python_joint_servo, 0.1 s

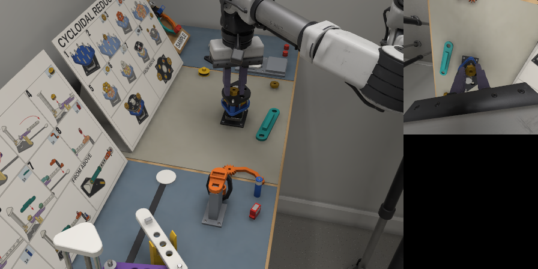R joints -86 106 79 121 70 91 -156, 604 148 116, -1 0 -100, 88 48 -1, 23. Torso joints 586. Camera 399 1013 697, 24 -74 -63, -95 -32 2
arm.servo_j([-1.499, 1.849, 1.375, 2.119, 1.224, 1.591, -2.721])
arm.gripper.move(0.023)
torso.move(0.586)

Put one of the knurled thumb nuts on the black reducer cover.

arm.servo_j([-1.497, 1.838, 1.397, 2.126, 1.244, 1.577, -2.723])
arm.gripper.move(0.000)
